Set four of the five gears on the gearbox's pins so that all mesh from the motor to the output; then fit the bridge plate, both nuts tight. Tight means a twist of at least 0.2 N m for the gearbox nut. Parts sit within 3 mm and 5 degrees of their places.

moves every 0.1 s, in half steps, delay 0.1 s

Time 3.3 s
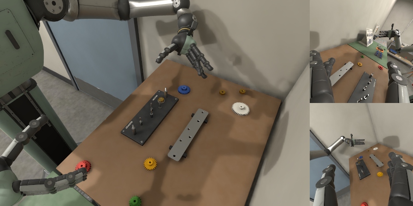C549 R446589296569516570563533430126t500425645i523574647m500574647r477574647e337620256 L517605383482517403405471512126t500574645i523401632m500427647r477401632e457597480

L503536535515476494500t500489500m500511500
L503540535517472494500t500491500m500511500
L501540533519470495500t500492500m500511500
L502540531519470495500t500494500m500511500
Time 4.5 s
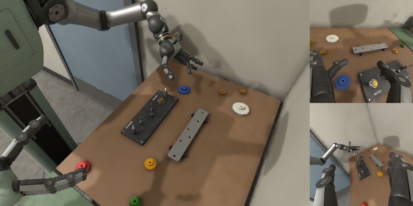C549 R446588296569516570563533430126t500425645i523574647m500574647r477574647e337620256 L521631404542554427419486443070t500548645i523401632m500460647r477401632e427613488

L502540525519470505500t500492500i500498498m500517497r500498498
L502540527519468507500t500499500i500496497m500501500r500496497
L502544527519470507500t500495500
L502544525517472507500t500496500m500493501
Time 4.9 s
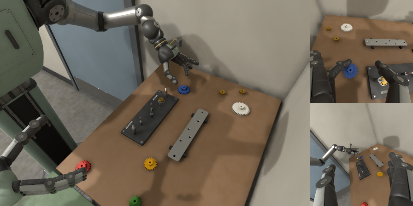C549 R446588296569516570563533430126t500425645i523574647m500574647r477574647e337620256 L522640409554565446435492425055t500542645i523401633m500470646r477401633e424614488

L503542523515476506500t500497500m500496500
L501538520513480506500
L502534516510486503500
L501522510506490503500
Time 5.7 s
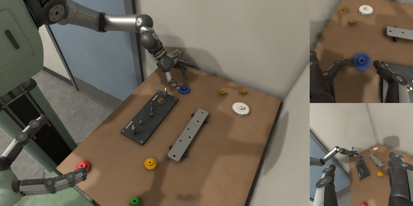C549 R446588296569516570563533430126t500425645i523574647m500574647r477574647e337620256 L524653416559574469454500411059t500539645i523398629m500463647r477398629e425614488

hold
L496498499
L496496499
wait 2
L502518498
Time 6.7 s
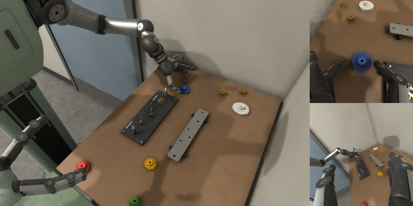C549 R446588296569516570563533430126t500425645i523574647m500574647r477574647e337620256 L525659416559574469454500411059t500539645i523397629m500463647r477397629e424617486

hold
hold
hold
Lt500496500m500503500
Lt500493500m500507500
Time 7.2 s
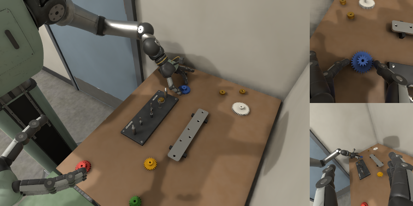C549 R446588296569516570563533430126t500425645i523574647m500574647r477574647e337620256 L525661416559574469454500411059t500539645i523397629m500463647r477397629e423618485

Lt500490500m500510500
Lt500488500m500512500
Lt500497499i500501500m500505499r500501500
Lt500497498i500503503m500506498r500503503
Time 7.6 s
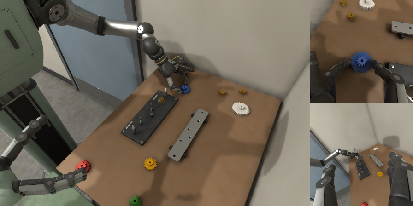C549 R445588296569516570563533430126t500425645i523574647m500574647r477574647e337620256 L525660416560574469454500411044t500532646i523398629m500470647r477398629e424618485

Lt500493498i500506505m500511497r500506505
Lt500492499m500512498
Lt500491499i500506505m500512498r500506505
L496500499i500506504m500513497r500506504
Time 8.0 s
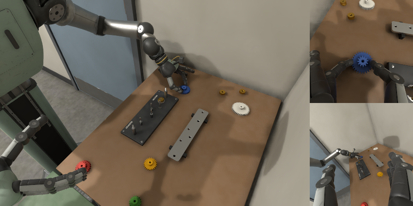C549 R446588296569516570563533430126t500425645i523574647m500574647r477574647e337620256 L525661416560574469454500411040t500530644i523403634m500473646r477403634e424618485

Lt500490498i500506504m500514496r500506504
L498500500m500516496
L498490500500502500500t500489497i500506504m500517495r500507504
L496470497500506500500t500488497i500507504m500519495r500507504
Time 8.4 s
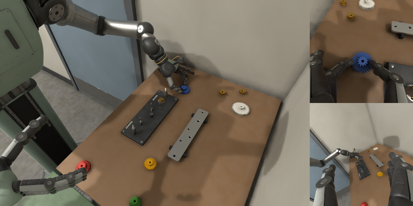C549 R446588296569516570563533430126t500425645i523574647m500574647r477574647e337620256 L525660416559574469454500411039t500529645i523409638m500473646r477407636e424618486

L491450493500518500500t500487497i500507504m500520494r500507504
L482438483500536502500t500486496i500505503m500521493r500506503
L475438478502550502500i500506503r500505503e541446522
L472448474502554502500t500485496i500505503m500523493r500505503
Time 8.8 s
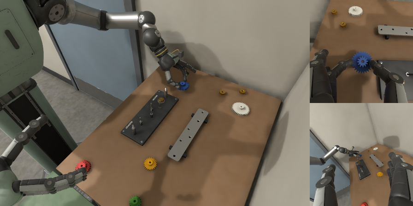C549 R446588296569516570563533430126t500425645i523574647m500574647r477574647e337620256 L523650413552575458437500422039t500529645i523416642m500473646r477415641e428613488

L470460469502554502500r500504503
L470466467502554502500i500503501r500505503
L469472467504554503500
L467478465504554503500
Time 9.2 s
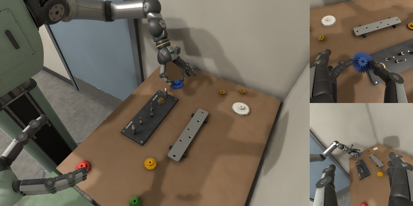C549 R446588296569516570563533430126t500425645i523574647m500574647r477574647e337620256 L516642406531576443412501453039t500529645i523421645m500473647r477420644e436603491

L465482462502556502500
L463486460502554502500e557428494
L467488463502548500500e553422494
L472494470502536500500e542434492
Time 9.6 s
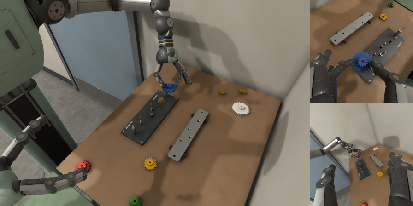C549 R446588296569516570563533430126t500425645i523574647m500574647r477574647e337620256 L508639397505578438400500492039t500529645i523422645m500473647r477422645e448590490

L475498476500528500500e532450491
L475498478500526500500e528470486
L475502478500526500500t500486496i500501501m500521493r500501500
L476512474500526500500t500491498m500514496
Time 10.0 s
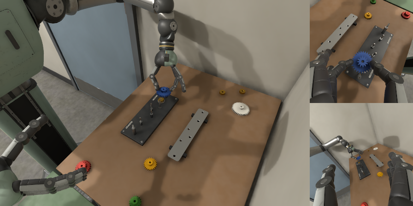C549 R446588296569516570563533430126t500425645i523574647m500574647r477574647e337620256 L503639392491579439401500514039t500529645i523422645m500473647r477422645e456579488

L478518474500522500500t500494498m500510497e525534467
L484512485502514500500e517512480
L491504495e509500491
Le503502496
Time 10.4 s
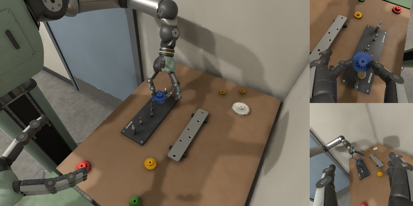C549 R446589296569516570563533430126t500425645i523574647m500574647r477574647e337620256 L500642388483580442404499527039t500530645i523423646m500473647r477423645e460583483

hold
hold
hold
L498508500505500497500
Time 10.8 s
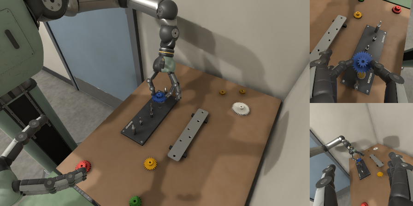C549 R446588296569516570563533430126t500425645i523574647m500574647r477574647e337620256 L499642388483579442404499527039t500530645i523423646m500473647r477423645e460583483

L498516498509500495500
L498516498
L498514502502500498500e502500498
L498516502e500496502
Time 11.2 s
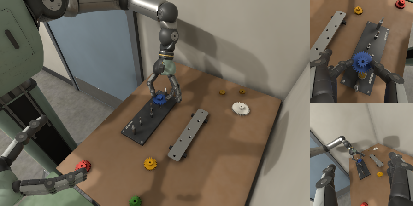C549 R446589296569516570563533430126t500425645i523574647m500574647r477574647e337620256 L500645387485582445404500527039t500530645i523423646m500473647r477423645e461585481

L498518502e500500500
L498522502e500504498
L498524500
L498524500
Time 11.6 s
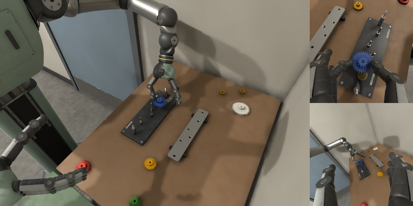C549 R446588296569516570563533430126t500425645i523574647m500574647r477574647e337620256 L500650388485582445404500527039t500530645i523423646m500473647r477423645e461584482

L496524501
L498518502t500491499m500512497
L498512500t500490498m500514496
L496510499t500491499m500512497
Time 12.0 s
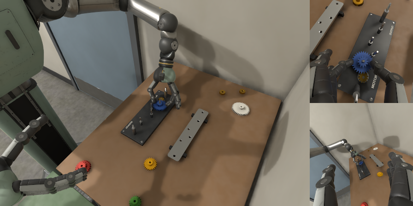C549 R446588296569516570563533430126t500425645i523574647m500574647r477574647e337620256 L500655388485582445404500527039t500530645i523423646m500473647r477423645e461586481

L496508499t500493498m500509497
hold
hold
hold
hold
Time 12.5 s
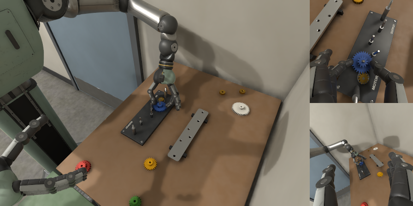C549 R446588296569516570563533430126t500425645i523574647m500574647r477574647e337620256 L500657387485582445404501527039t500530645i523423646m500473646r477423645e461587481

Ri500505498r500505498
Ri500514493r500514493
Ri500523487r500523487
hold
Ri500513491r500513491
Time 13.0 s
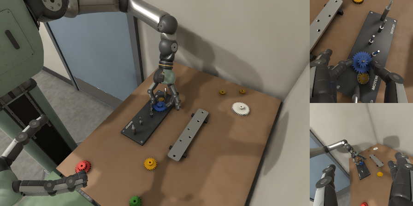C549 R446588296569516570563533430126t500425645i523590639m500574647r477590639e337620256 L500657387485582445404501527039t500530645i523423646m500473646r477423645e461587481

Ri500510492r500510492
hold
hold
R491514507496498501500t500502500m500499500 Lt500494499i500499499m500509498r500499500
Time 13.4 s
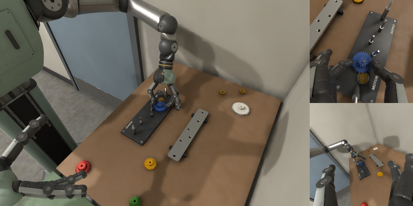C549 R446588296569516570563533430126t500424645i523602630m500574647r477602630e337620256 L500657387485582445404501527039t500530645i523423646m500473646r477423645e461587481

R484532514493498505500t500505500m500495500 Lt500499500i500493496m500503499r500493497
R479542517489498506500t500508500m500492500 Lt500508500i500483490m500492500r500484491
R479546517487496506500t500510500m500490500 Lt500515500i500481489m500485500r500481488
R481552519485496506500t500511500m500489500 Lt500515500i500482488m500483500r500486491
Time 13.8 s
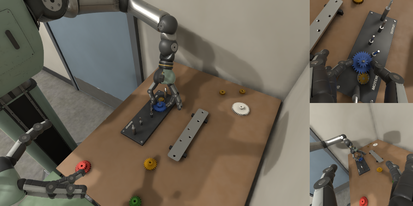C549 R443596299568523570563531429119t500430645i523603629m500567647r477603629e334620257 L500657387485582445404501527044t500532645i523413640m500471646r477413641e461587481

R481556519483496508500t500509500m500489500e479486491 L500494500500498500500i500489492m500489500r500488491
R479556519480494509500t500507499m500489499e475472480 L512470502498490500500i500493494r500492494
R479558519478494511500t500506499m500489499e487476482 L528446500496478499500
R479560519478494511500t500506500m500489500e498486490 L557442500496466501500
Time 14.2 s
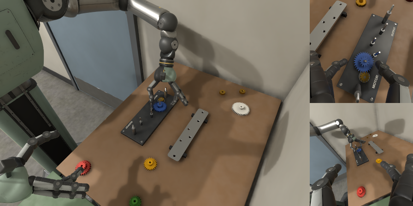C549 R439609303563536569564525428096t500441645i523603629m500554647r477603629e329618255 L502653387488582443402501522070t500544645i523398630m500457646r477399630e461586482

R481558519476494509500t500507500m500489500e496480485 L581454498494458501500i500498498
R483558520476494511500t500508500m500489500e497470479 L596470496492450499500
R483558520476494511500t500509500m500489500e504480486 L594484496492448499500
R481558519476494509500t500509500m500495500e507490491 L587492497492448499500
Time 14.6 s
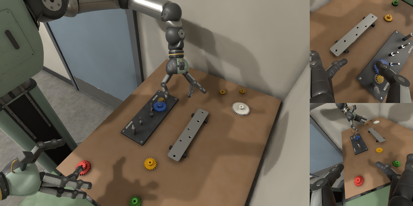C549 R435622307556553564566518427076t500447645i523603629m500541646r477603629e327613251 L520644387507579439401500489070t500545645i523399631m500457646r477397629e461584482

R481560519477494507500t500509500m500495500e508484489 L585494497492446497500
R481560517477494507500t500509500e509490491 L581498496494446497500
R481558517477494507500t500509500m500498500 L580502494495446495500
R481558517479494507500t500501500m500494500 L584508492495446493500
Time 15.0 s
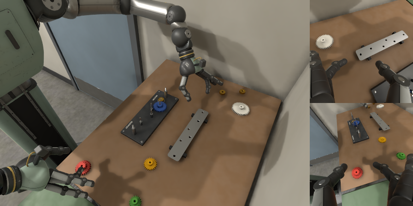C549 R431636311550566556569509428061t500457645i523603629m500536646r477603629e328610250 L540643386532575443413500451070t500545645i523399631m500457646r477397629e462589479

R484552516483496506500t500511499i500496504m500479496r500496504 L586508493495446493500
R486550514485496504500t500502499i500501500m500501500r500501500 L590510493495446493500
R488544512490498502500t500504499i500501500m500501500r500501500 L592514491495448493500e517564426
R489536508492498501500m500511502 L590516491497452491500e511576411
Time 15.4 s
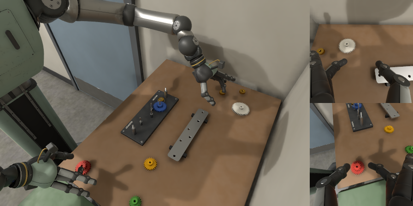C549 R428648314546574549571502430046t500463645i523602630m500527645r477602630e331613251 L560646386555571457439499421071t500545645i523399631m500457646r477397629e465599470

R491530507494498501500 L586520491499458494500e508572402
R493518503496500501500 L570522492501470494500e506552416
R496508501t500500501m500502500 L547522495501480496500e503534440
L525512498501488496500e499522464
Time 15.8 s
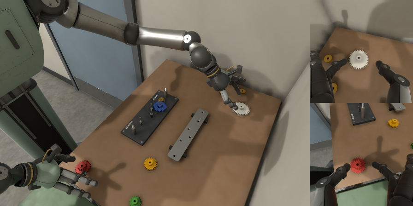C549 R427653315545576546571500430053t500464644i523603629m500534647r477603629e330615253 L578651385567569472462499408071t500545645i523399631m500457646r477397629e468612451

L508504499e497514479
hold
hold
hold
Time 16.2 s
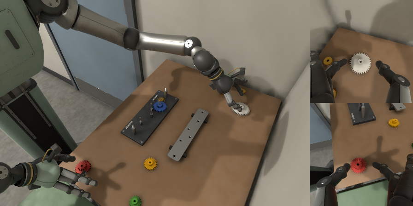C549 R427653315545576546571500430054t500463645i523603629m500535647r477603629e330616253 L580652385569568475465500406071t500545645i523399631m500457646r477397629e467616446

L498498500500500500500
hold
hold
R496498501
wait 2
R498498500
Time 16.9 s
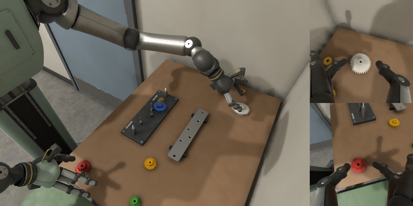C549 R427653315545576546571500430054t500463645i523603629m500535647r477603629e330616253 L580652385569568475465500406071t500545645i523399631m500457646r477397629e467616446

hold
R495510503
R495534509
R494544511498498500500
R495540509
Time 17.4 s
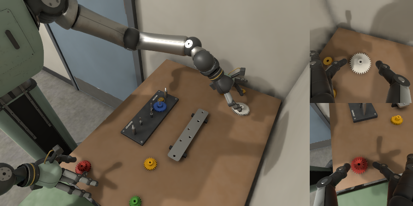C549 R426658317545577546572500430054t500463645i523603629m500535647r477603629e329617254 L580652385569568475465500406071t500545645i523399631m500457646r477397629e467616446

R495526505
hold
R498500500
hold
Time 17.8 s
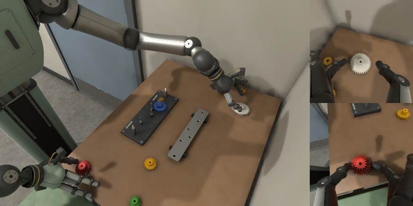C549 R426663318544577546572500431054t500463645i523603629m500535647r477603629e327619257 L580652385569568475465500406071t500545645i523399631m500457646r477397629e467616446

hold
Rt500504500m500496500
Rt500507500m500493500
R498500500t500511500m500490500
Rt500502500m500496500
Rt500505498i500498502m500492498r500498502
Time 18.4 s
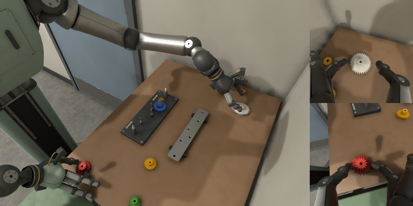C549 R426663318545577546572500431047t500467646i523603629m500532647r477603629e327619257 L580652385569568475465500406071t500545645i523399631m500457646r477397629e467616446

Ri500496504m500492498r500496504
Rt500508498i500495504m500490498r500495504
Ri500494505r500494505
R496500499i500496503m500491498r500496503
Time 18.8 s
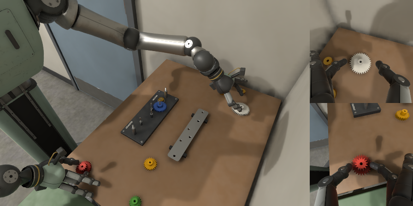C549 R426662318545577546572500431041t500469644i523599632m500528646r477599632e327619257 L580652385569568475465500406071t500545645i523399631m500457646r477397629e467616446

Rt500507499i500495504m500490498r500495504
Rt500506499i500495504m500489497r500495504
R498500502t500506499i500494504m500489498r500494504
R500490502t500507499m500488497
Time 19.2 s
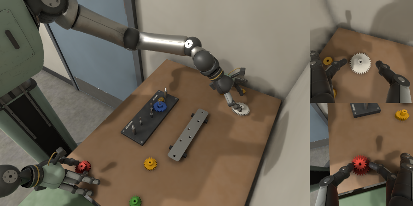C549 R426662318545577546572500431036t500473644i523593637m500526646r477594637e327619256 L580652385569568475465500406071t500545645i523399631m500457646r477397629e467616446

R501476506t500508498i500497502m500487496
R513458518i500495503r500495503
R531444535t500504499i500493504m500493498r500493504e573488485
R547442549r500493504e600476480
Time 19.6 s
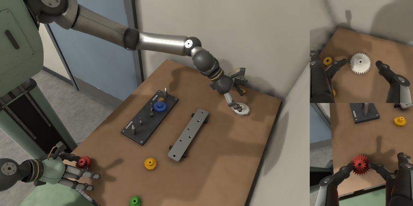C549 R428656320545577546572500430036t500472644i523588640m500525646r477589640e331619256 L580652385569568475465500406071t500545645i523399631m500457646r477397629e467616446

R556450561i500494503r500493504e616466483
R561458568i500495503r500494503e620470496
R564464570e621476514
R564472570i500496502r500497501e613514553
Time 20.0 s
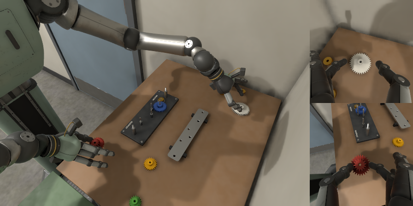C549 R441646333545577546572500430036t500472644i523581644m500525646r477580644e355613253 L581652385569568475465500406071t500545645i523399631m500457646r477397629e467616446

R565478568500498502500t500506498i500498500m500491497r500498501e603556596
R565484568t500505499m500492498e594546599
R566486571498498500500t500507498i500499500m500490497e590508576
R566488571496498501500t500508498m500487496e588484564 L496496499
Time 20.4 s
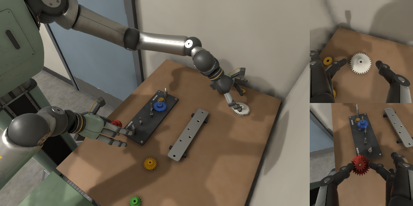C549 R456642349543578546573501431036t500472644i523578645m500525646r477578645e378619269 L581652385569568475465500406071t500545645i523399631m500457646r477397629e467616446

R566488573496498501500t500510497m500485495
R564490574495498503500t500512497m500483495
R564494574495498503500t500513496m500481493e578446546
R564498572e569436537
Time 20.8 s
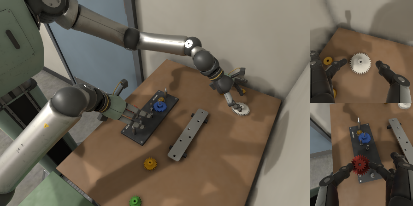C549 R471640365540580545574500433036t500472644i523578645m500525646r477578645e397614283 L580652385569568475465500406071t500545645i523399631m500457646r477397629e467616446

R560504561498500500500
R549508552498498500500
R535512538
R521512523
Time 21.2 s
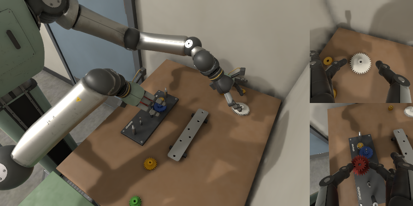C549 R484642378538582543575500434036t500472644i523578645m500525646r477578645e409604294 L581652385569568475465500406071t500545645i523399631m500457646r477397629e467616446

R509508509
R500502502t500509498m500487496r500499500
Rt500504499m500493498
hold
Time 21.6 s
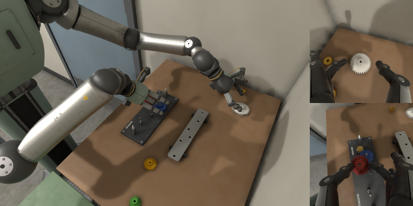C549 R486644380539581543575499434036t500472644i523578645m500525646r477577645e411604297 L580652385569568475465500406071t500545645i523399631m500457646r477397629e467616446

hold
R500506498499502504500
R503514496499506506500
R503512496
R498508498
